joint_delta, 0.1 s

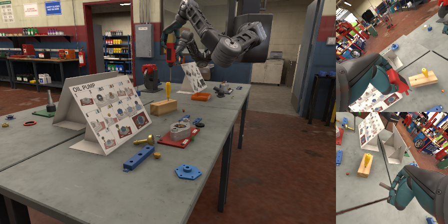R joints 34 46 -29 136 54 -98 32, 420 -169 1107, -9 -5 -99, 90 43 -10, 0, tips 18 36 106, 19 56 108, 6 45 63, -10 43 56. L joints 59 51 -32 125 70 -97 31, 472 194 1236, 0 0 -100, -91 42 0, 36, tips 15 -21 124, 21 -71 125, 4 -72 125, -13 -65 122. Torso joints 429. Base. Camera 484 1448 1237, 0 -96 -29, -100 0 1

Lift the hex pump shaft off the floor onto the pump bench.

R502499499498500499499500t500505498i500495497m500500500r500500500 L502499500498500500499485t504461485i500525491m501515494r500499500 B502504480
